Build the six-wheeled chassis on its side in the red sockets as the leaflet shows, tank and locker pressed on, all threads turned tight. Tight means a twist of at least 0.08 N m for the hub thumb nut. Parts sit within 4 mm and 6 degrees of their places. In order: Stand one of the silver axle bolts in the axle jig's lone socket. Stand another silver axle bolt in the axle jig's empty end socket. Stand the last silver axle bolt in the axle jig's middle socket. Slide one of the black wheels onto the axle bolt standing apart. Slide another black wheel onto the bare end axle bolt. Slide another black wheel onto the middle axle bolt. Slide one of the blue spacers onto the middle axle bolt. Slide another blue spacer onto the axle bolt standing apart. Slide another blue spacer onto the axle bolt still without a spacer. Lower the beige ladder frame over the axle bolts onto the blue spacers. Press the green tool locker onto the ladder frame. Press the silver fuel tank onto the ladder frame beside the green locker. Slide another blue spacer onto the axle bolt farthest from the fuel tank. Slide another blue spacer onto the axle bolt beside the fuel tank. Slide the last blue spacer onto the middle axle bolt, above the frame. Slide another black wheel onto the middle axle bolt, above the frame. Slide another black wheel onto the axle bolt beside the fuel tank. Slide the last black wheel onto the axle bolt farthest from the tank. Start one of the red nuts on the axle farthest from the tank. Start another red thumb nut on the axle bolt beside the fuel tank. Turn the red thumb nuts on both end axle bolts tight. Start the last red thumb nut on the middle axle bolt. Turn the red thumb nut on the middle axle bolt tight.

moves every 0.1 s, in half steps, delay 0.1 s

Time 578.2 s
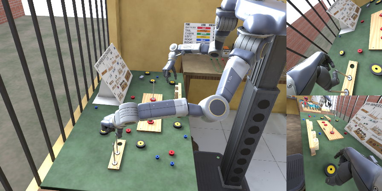C532 R558682596525591466423497437047t515504625i515589625m506544574r490540566l478539560e630623598 L473659422494600507563509423004t517467606i518440608m507456574r490460566l479461559e567608401

L502522500t500498500i500506500
L502518500t500497500i501506499
L502510500t500497500
L502504500t500501500i500501500
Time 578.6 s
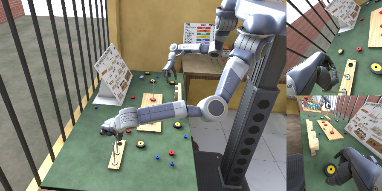C532 R558682596525591466423497437047t515504625i515589625m506544574r490540566l478539560e630623598 L473664422494600507563509423000t517465607i519447608m507456574r490460566l479461559e567610403

Lt500499499i500502499m500500499r500500499
Lt501496497i501504497m500500497r500500497l500499498
Lt501495497i501505497l501500497
Lt501494497i501505497m500500497r500500497l501500497
Lt501495498m500500497r500500497l501500497
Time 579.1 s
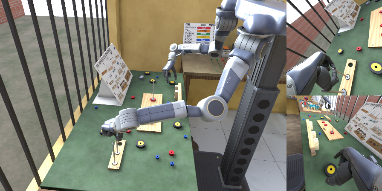C532 R558682596525591466423497437047t515504625i515589625m506544574r490540566l478539560e630623598 L473664422494600507563509423000t517464605i519448607m507456572r490460563l479461557e566610403

Li501505498m500500497r500500497
Lm500500497r500500497l500500498
Lm500500497r500500497l500500498
L502496498
